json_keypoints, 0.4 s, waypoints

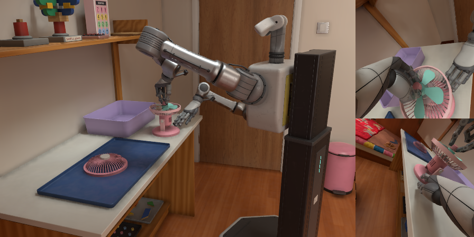R 574 -41 0, 1 5 -100, 10 99 5, 39, tips 30 105 101, 29 155 104, 5 166 110, -19 157 105. L 609 139 181, 0 0 -100, -97 25 0, 18, tips 15 -32 134, 26 -66 135, 6 -67 135, -11 -47 60. Base. Camera -539 1296 594, 64 -70 -30, -74 -67 -3
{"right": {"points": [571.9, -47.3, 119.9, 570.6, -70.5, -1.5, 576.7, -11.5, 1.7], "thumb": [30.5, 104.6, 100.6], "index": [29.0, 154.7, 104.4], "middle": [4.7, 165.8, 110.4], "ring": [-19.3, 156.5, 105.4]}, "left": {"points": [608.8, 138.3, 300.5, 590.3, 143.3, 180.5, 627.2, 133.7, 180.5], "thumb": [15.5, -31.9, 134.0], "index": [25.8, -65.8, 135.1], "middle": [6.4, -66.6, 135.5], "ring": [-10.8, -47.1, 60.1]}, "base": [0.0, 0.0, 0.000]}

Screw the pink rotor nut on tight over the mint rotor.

{"right": {"points": [573.0, -42.0, 113.7, 570.8, -63.8, -6.3, 575.3, -19.7, -6.2], "thumb": [30.4, 103.8, 101.1], "middle": [4.7, 152.7, 122.0], "ring": [-18.7, 155.9, 105.7]}, "left": {"points": [610.0, 138.6, 299.6, 590.3, 143.7, 179.6, 629.1, 133.5, 179.5], "thumb": [15.5, -30.8, 134.0], "index": [25.7, -67.5, 135.1], "middle": [6.4, -68.2, 135.7], "ring": [-10.8, -47.2, 60.2]}}
